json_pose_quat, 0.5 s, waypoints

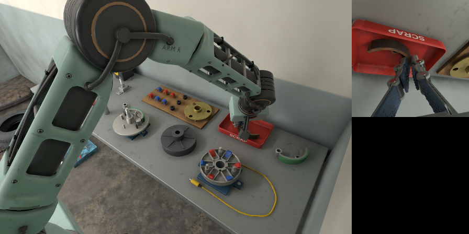R 662 -20 40, 38 33 -87, -68 74 -1, 7. Camera 164 -288 588, 47 57 -68, 71 -70 -10
{"arm": {"position": [0.662, -0.020, 0.040], "rotation": [0.243, -0.353, 0.899, 0.088], "gripper": 0.007}}

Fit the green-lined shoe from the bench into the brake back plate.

{"arm": {"position": [0.662, -0.020, 0.052], "gripper": 0.020}}
